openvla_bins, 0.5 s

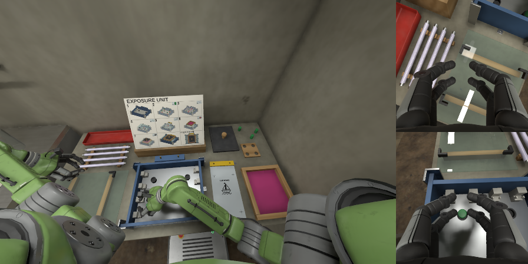R -247 330 607, -69 49 52, -8 -77 63, 19, tips 18 -18 146, 18 17 147, -18 18 147, -18 -18 147. L -569 174 630, 38 43 82, 43 70 -57, 25, tips 18 21 146, 18 -20 146, -18 -20 146, -18 20 146. Base. Camera 770, 0 -63 -78

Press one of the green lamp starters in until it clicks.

128 128 129 128 128 128 6 128 133 128 128 122 128 128 120 128 128 136 128 128 128 128 128 128 128 51 128 128 128 128 128 128 128 128 128 128 128 128 128 128 128
